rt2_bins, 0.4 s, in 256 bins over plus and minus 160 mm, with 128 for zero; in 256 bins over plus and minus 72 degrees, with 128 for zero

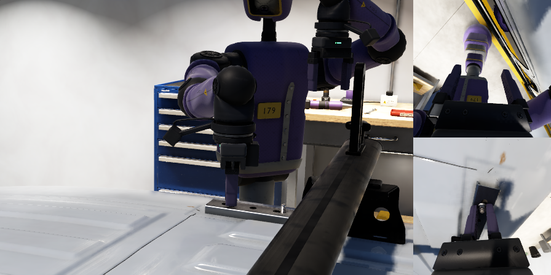R 465 -313 1031, 0 0 -100, -91 42 0, 14. L 327 -31 1191, 0 0 -100, 0 -100 0, 68. Camera 1215 -697 1295, -89 40 -20, 41 91 2

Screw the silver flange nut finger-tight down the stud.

0 128 128 128 128 127 128 142 128 128 128 128 128 128 0
